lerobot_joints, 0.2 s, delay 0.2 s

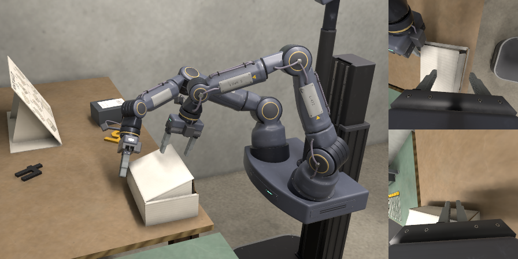R joints 13 64 51 58 -43 52 32, 697 -30 64, 35 54 -77, -1 -82 -57, 13. L joints -63 42 -50 85 13 54 -75, 526 5 137, 32 -8 -94, -95 -2 -32, 80. Torso joints 403. Base. Camera 975 1242 844, -35 -83 -43, -93 38 2
{"right_j1.pos": 12.8, "right_j2.pos": 63.6, "right_j3.pos": 51.3, "right_j4.pos": 57.6, "right_j5.pos": -43.5, "right_j6.pos": 51.5, "right_j7.pos": 31.7, "right_grip.pos": 12, "left_j1.pos": -62.7, "left_j2.pos": 42.2, "left_j3.pos": -50.5, "left_j4.pos": 84.6, "left_j5.pos": 13.0, "left_j6.pos": 53.7, "left_j7.pos": -75.2, "left_grip.pos": 73, "t1.pos": 403.2, "forward.pos": 0.0, "left.pos": 0.0, "turn_left.pos": 0.0}

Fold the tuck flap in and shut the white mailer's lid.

{"right_j1.pos": 12.8, "right_j2.pos": 63.7, "right_j3.pos": 51.3, "right_j4.pos": 57.5, "right_j5.pos": -43.5, "right_j6.pos": 51.5, "right_j7.pos": 31.7, "right_grip.pos": 12, "left_j1.pos": -65.5, "left_j2.pos": 42.4, "left_j3.pos": -51.0, "left_j4.pos": 91.9, "left_j5.pos": 14.2, "left_j6.pos": 48.1, "left_j7.pos": -75.0, "left_grip.pos": 73, "t1.pos": 403.4, "forward.pos": -0.1, "left.pos": 0.1, "turn_left.pos": 0.0}
